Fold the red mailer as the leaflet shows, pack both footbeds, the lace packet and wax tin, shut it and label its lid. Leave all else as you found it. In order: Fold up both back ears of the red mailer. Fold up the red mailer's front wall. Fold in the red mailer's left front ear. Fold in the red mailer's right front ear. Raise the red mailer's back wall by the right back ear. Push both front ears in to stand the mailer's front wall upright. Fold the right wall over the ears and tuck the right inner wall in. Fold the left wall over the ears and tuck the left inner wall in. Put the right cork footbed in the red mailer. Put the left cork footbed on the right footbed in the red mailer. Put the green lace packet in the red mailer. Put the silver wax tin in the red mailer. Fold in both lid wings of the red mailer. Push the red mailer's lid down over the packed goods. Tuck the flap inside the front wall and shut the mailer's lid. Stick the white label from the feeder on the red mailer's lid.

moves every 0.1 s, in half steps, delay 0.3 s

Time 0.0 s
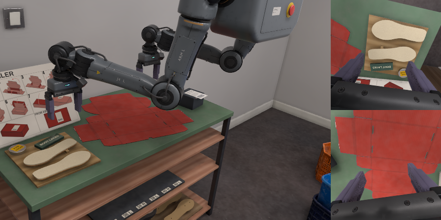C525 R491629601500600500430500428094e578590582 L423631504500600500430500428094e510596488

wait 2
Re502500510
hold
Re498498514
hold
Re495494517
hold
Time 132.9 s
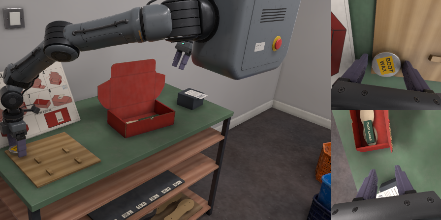C525 R526620631470593476438500578040e617537633 L377674506500600500568500427078e431560477

L500500500500500500497
hold
L500500500500500500497
hold
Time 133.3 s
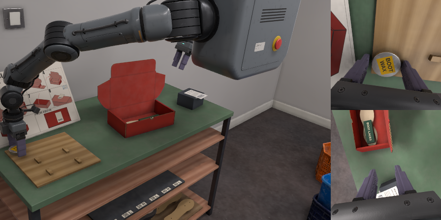C525 R526620631470593476438500578040e617537633 L377674506500600500568500427072e431560477

L500500500500500500497
hold
L500500500500500500497
hold
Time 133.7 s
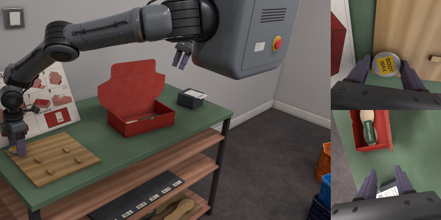C525 R526620631470593476438500578040e617537633 L377674506500600500568500427066e431560477

L500500500500500500497
hold
L500500500500500500497
hold
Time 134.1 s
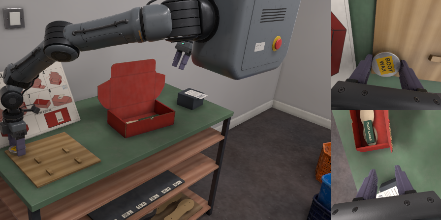C525 R526620631470593476438500578040e617537633 L377674506500600500568500427060e431560477

hold
L500470500
L501436501
L506412503
L521408510
L552432527
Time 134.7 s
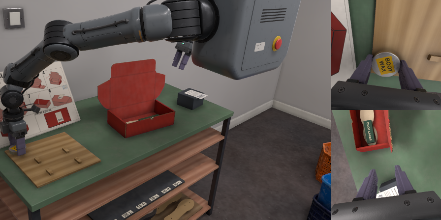C525 R526620632470593476438500578040e617537633 L377672506500600500568500427059e430557476

L581464541499502499500
L595486546499504499500
L596496548
L596500548500502500500
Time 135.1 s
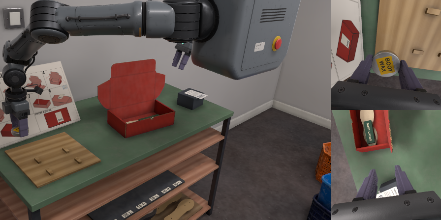C525 R526620631470592476438500578040e617537633 L382654509499600500568501427059e427543465

L596502548500504500500
L598502549
L598500549500504497500e500500531
L596500548e500500540
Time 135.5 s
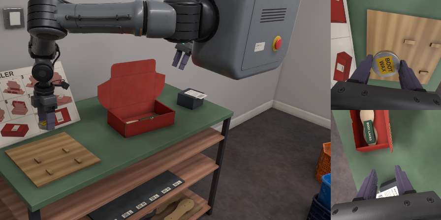C525 R526620631470593476438500578040e617537633 L404652519499600500566500425059e427542462

L594500548500502500500
L595502546500504500500
L596500550
L594500556500504500500
